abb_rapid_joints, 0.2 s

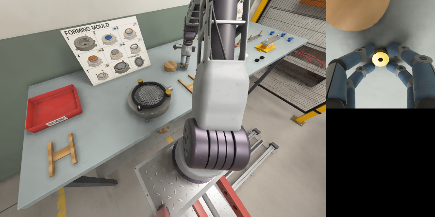R joints 36 45 86 0 49 5, 809 -374 17, 0 0 -100, 76 -65 0, 21, tips 19 -19 146, 18 19 146, -18 18 147, -18 -19 146. Torso joints 380. Base. Camera 283 151 490, 48 -31 -82, -54 -84 0
MoveAbsJ [36.0,44.6,86.4,0.1,48.8,4.8], vmax, fine, tool0;
g_MoveTo 21.1;
Set_thumb [18.7,-18.5,146.5];
Set_index [18.4,18.5,146.4];
Set_middle [-18.4,18.2,146.7];
Set_ring [-18.4,-18.6,146.4];
Set_torso [380.1];
Set_base [0.0,0.0,0.0];

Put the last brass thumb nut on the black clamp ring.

MoveAbsJ [36.0,44.6,86.4,0.1,48.8,3.8], vmax, fine, tool0;
g_MoveTo 18.2;
Set_thumb [18.7,-15.5,146.5];
Set_index [18.4,15.5,146.4];
Set_middle [-18.4,14.8,146.7];
Set_ring [-18.4,-15.6,146.4];
